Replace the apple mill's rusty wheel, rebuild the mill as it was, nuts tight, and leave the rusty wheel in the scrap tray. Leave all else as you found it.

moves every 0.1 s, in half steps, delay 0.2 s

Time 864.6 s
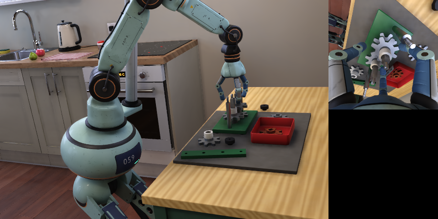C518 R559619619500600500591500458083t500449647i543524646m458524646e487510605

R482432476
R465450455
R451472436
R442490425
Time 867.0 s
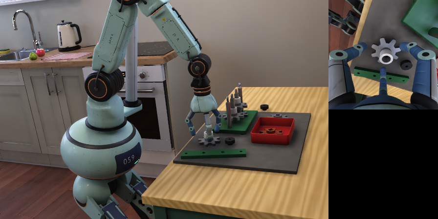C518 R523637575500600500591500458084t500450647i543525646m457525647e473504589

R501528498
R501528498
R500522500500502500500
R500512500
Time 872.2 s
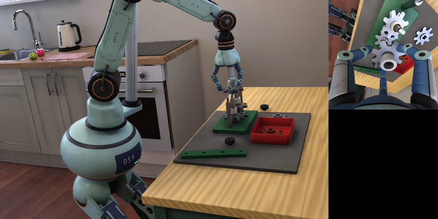C518 R551606604500600500590500457066t500464647i536521646m461523646e474503600

R500526500i494490498
R500522500
R500518500
R500518500500498500500
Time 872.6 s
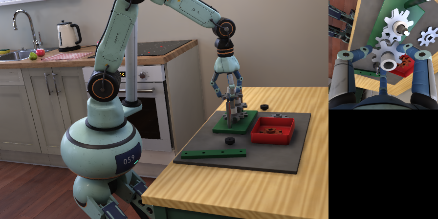C518 R551613604500600500590500456066t500464647i536521646m461523646e476504599

R500518500500496500500
R500516500500494500500
hold
hold
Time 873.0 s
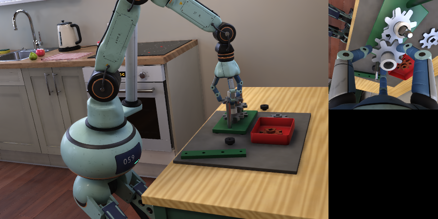C518 R551617604500600500591500458066t500464647i536520646m461523646e478505599

hold
R500506500
R500514500
R500520500
R499520502500502500500i495491498m509488498
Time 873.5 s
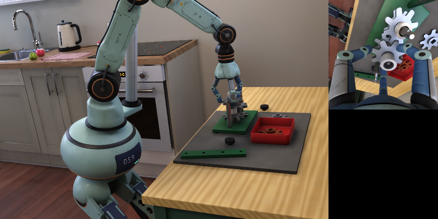C518 R551618604500600500591500459066t500464647i536520646m461523646e479506599

R499518502
R500512500500502500500
R500506500
hold
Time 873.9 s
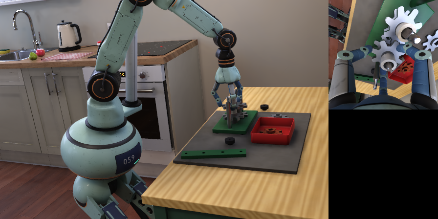C518 R551622604500600500591500458066t500464647i536520646m461523646e481507599

hold
Rt500507498i497495499m505494499
R500502500500498500500t500499500i499500500m500500501
Rt500498500i502501500m498501500
R500500500t500496500i504502500m496502500
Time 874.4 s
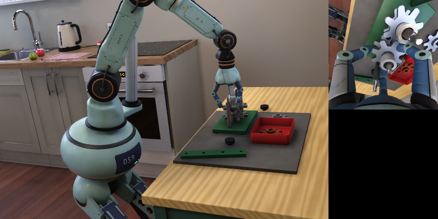C518 R551623604500600500590500457067t500463647i536520646m461523646e482507599

R502500501t500487499i509505500m492504499
R504498501i510505501m493504500
R503488499t500493499i504502500m498501500
R500476500t500499500i499500500m503498500
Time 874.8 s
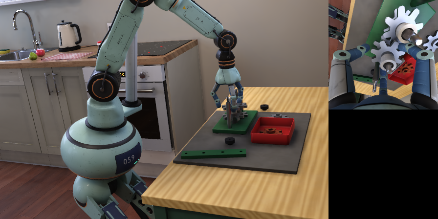C518 R551623604500600500591500458082t500454647i542524646m455526646e482507599

R499458502
R500442500
R500432500
R504432501
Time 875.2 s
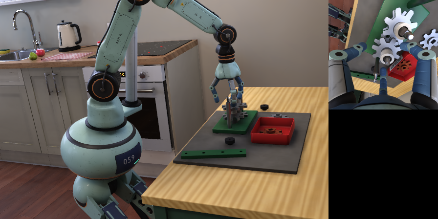C518 R551616604500600500591500458085t500450646i544525646m456525646e479506599

R529444503
R560460507
R584484510
R595504513
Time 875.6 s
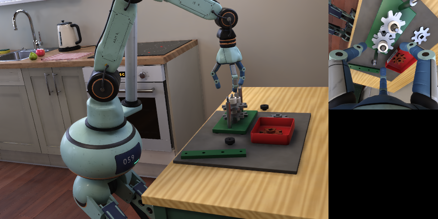C518 R555603605500600500591500458084t500450647i543525646m457525646e475503600

R595526513
R589544511
R575562509
R564576509
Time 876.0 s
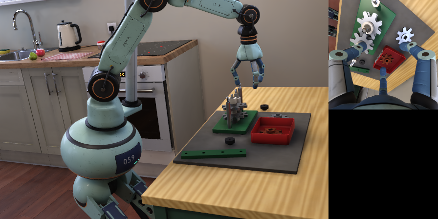C518 R575605607499600500591501458084t500450647i543525646m457525646e491513602

R558584507
R556586506
R549582506
R539576507
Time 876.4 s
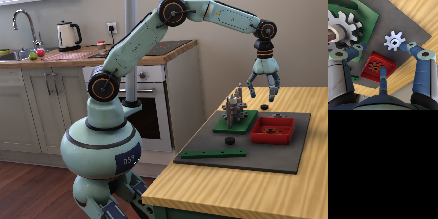C518 R589621609499600500591501458084t500450647i543525646m457525646e506527604

R522558503
R510538499
R503518499
hold
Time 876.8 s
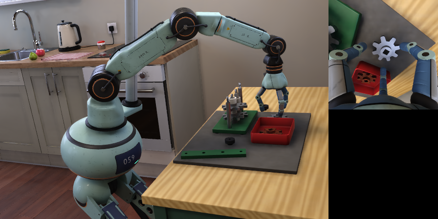C518 R596636609500600500591500458084t500450647i543525646m457525646e515541605

R500500500500498500500
R500500500
hold
R500502500
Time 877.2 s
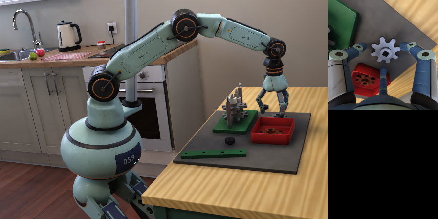C518 R596637609500600500591500459084t500450647i543525646m457525646e516542605

R499514502500502500500
R499526502500504500500
R499528502
R499522502
R500514500
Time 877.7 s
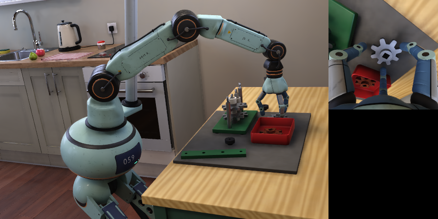C518 R596640610500600500591500457084t500450647i543525646m457525646e517543605

hold
hold
Rt500505500i495498500m505498500
hold
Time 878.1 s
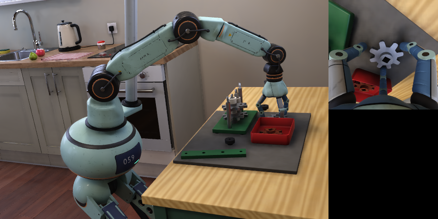C518 R596643610500600500590500457084t500450647i543525646m457524646e517544605

Rt500505500
Rt500505500i496498500m505498500
Rt500505500i496498500m504498500
Rt500505500i496498500m504498500
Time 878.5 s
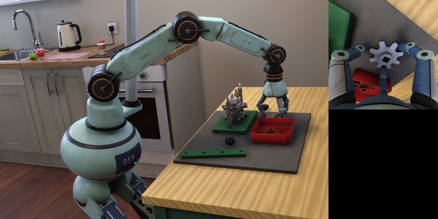C518 R596643610500600500590500457077t500455647i541524646m459523646e517544605

Rt500505500i496498500m504498500
Rt500505500i496498500m504498500
Rt500501500
Rt500502500i497498500m503498500
Rt500507498i492495499m508495499
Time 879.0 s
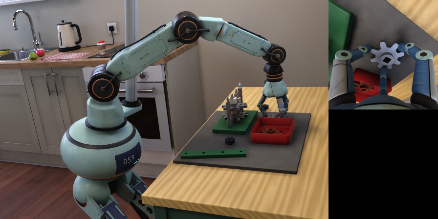C518 R596643610500600500590500457070t500461647i539523647m461523646e517544605

Rt500511497i487492497m513492497
R500500500t500512497i486491497m514491497
R500488500t500513497i487490497m512491497
R497470501t500514497i492491498m509490498
R494444501t500513497i493490498m507491498
R488424504m506490498
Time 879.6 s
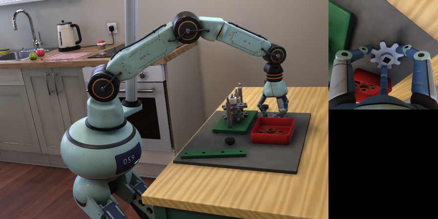C518 R596642610500600500590500457061t500462647i532521646m468521646e517544605

R477412506
R466412508i494489498
R456412509
R449414512i495489498m505489498
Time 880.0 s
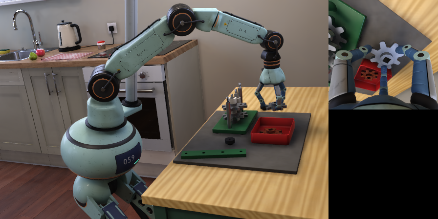C518 R594628611500600500590500457061t500462647i532521646m468521646e512535605

R443414513500498500500
R438420514
R424438517
R414462522i496489498m504490498
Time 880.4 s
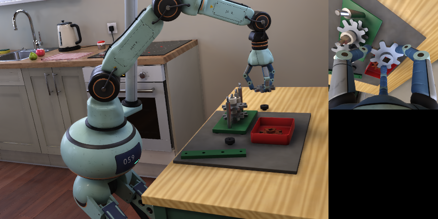C518 R583609613501600500591499458061t500461647i532520646m468520646e500520605

R412488521
R424508517
R452522511i496489498m503489498
R479528506
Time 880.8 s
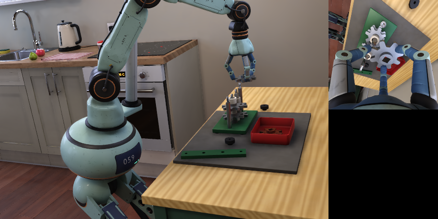C518 R565600617501600500591499458061t500461647i533520646m468520646e484508604

R496520502
hold
hold
hold
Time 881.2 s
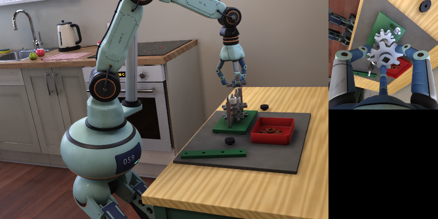C518 R559605619500600500591500458061t500461647i532520646m467519646e481506604

R498510499500498500500
R497522501
R497530501
R500532500
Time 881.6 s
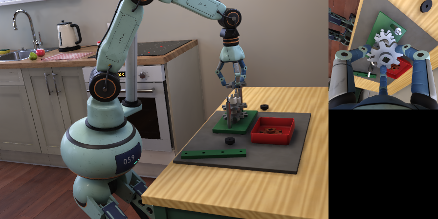C518 R559606619500600500591500459061t500461647i532520646m467519646e481506604

R500528500
R500522500
R500520500
R500522500
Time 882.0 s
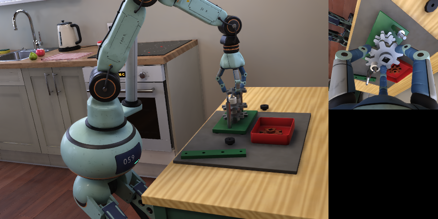C518 R558613619500600500591500459061t500461647i532520646m467519646e483508605

R500520500
R500516500
R500510500
hold
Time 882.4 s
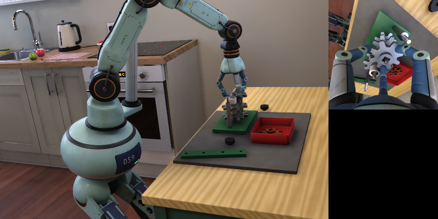C518 R558617619500600500591500459061t500461647i532520646m467519646e485509605

hold
Rt500508498i498495499m502495499
R500502500500502500500t500499500i499500500m500500501
R500500500t500498500i502501500m498501500
R500498500t500496500i504502500m496502500
R500486500t500491500i510505500m490505500
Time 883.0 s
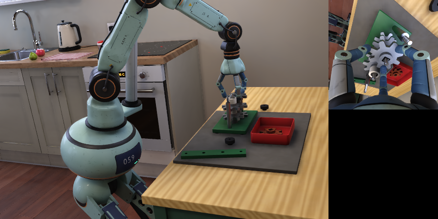C518 R558618619500600500591500458062t500459647i532520646m467519646e486509605

R500468500t500491499i510504500m490505500
R500446500t500495499i507503500m494503500
R498430496t500499500
R487434470500512500500
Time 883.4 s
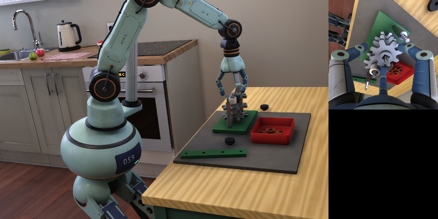C518 R558615619500600500591500458080t500451647i540524646m459524646e484508605

R475448440499528502500
R464472416501540503500m500500501
R460492404500548500500
R458500397500552500500
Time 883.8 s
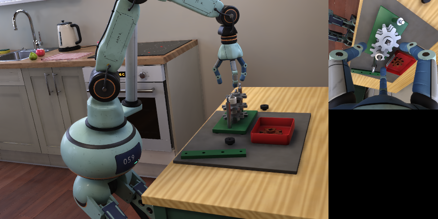C518 R556601613500600500586500449084t500450647i543525646m457525646e476504602

R458504397499550502500
R459520403499548502500
R461538407497546501500
R462552410497544501500
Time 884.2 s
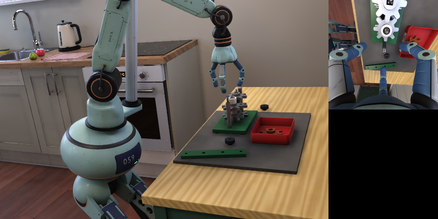C518 R546600591500600501562501421084t500450647i543525646m457525647e468501597

R463560415500542500500
R464566416500540500500
R466566417497540501500
R466564417497540501500
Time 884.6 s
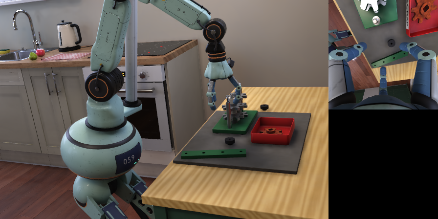C518 R538611572500600501533501405084t500450647i543525646m457525647e467501592

R466564417498540499500
R467564420500538500500
R470562432499534502500
R480550453497524501500
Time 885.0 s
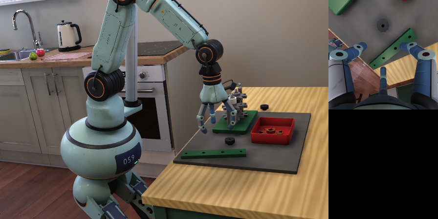C518 R530625554500600501503501400084t500450647i543525646m457525647e472505585

R491536475497512501500
R495518489498506499500
hold
hold
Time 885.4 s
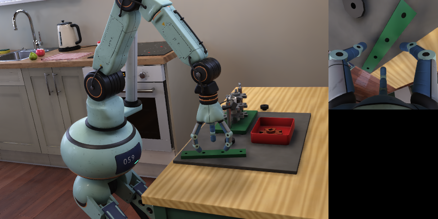C518 R525636543500600500484500401084t500450647i543525646m457525647e477510578

hold
hold
hold
R500516500t500512500i490494501m510494500
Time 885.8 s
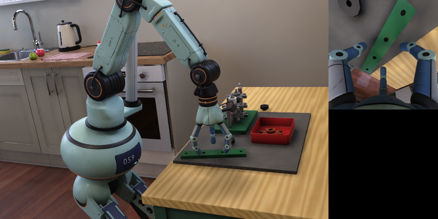C518 R525637543500600500483500401084t500450647i543525646m457525647e477510578

R500530500500502500500
R500530500t500512499i490494500m510494499
R500522500t500513500i489494500m511494500
R500512500t500502499i498499499m502499499
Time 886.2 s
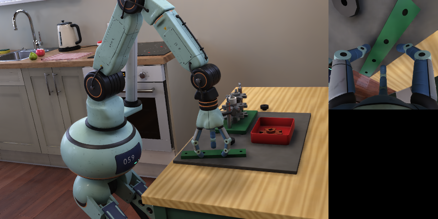C518 R525641543500600500482500402065t500460647i535520647m465520647e478511576

Rt500503499i496497499m504497499
Rt500507498i492494497m508494497
R500502500t500510497i489492496m511492496
Ri491493497
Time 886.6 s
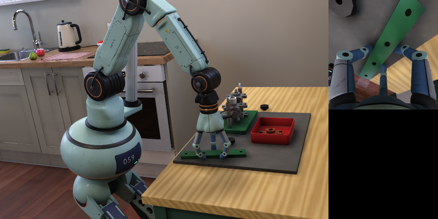C518 R525643543500600500482500402054t500464646i530518646m470518646e480513575

Rt500514496i492492497m509492497
Ri494491498m507491498
Rt500513497m506491498
Rt500512497m505491498
hold
Ri495490497m504490497
R500498500
R500486500i496490497m504490497
R501468503500498500500
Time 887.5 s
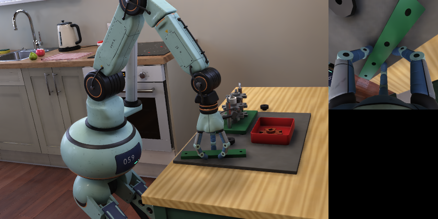C518 R525643543500600500482500402046t500465646i524516645m476516645e480513575

R508442517500492500500
R517420533500482500500t500514496i497490498m503490498
R525412550500472500500
R530416560500466500500
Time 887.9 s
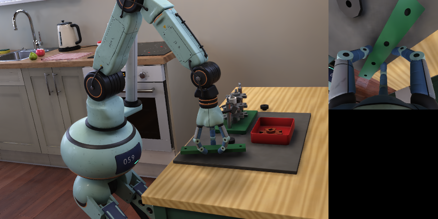C518 R525636544500600500485500401046t500464647i524515645m476515645e477510578

R532418567502462501500
R534418568502462501500i498490498m502490498
R534418568500462500500
R535420571500460500500
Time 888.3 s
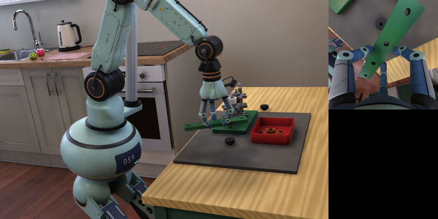C518 R532618557500600500509500400046t500464647i525515646m476515646e469503588

R537432578502456501500
R543450586502452501500
R547472591502448501500
R550490598503444499500
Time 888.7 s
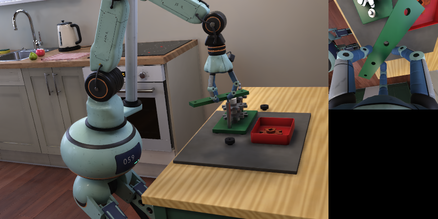C518 R540601572500600499539499408047t500464647i525515646m475515646e465500594

R549498600503444499500
R549502600501446498500
R546510593501448498500
R540520581502454501500
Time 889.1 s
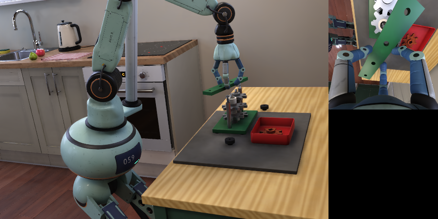C518 R550598593500600499573500431047t500464647i525515646m475515646e470501597

R526530551502472501500
R509532518501488498500
R501520503
hold
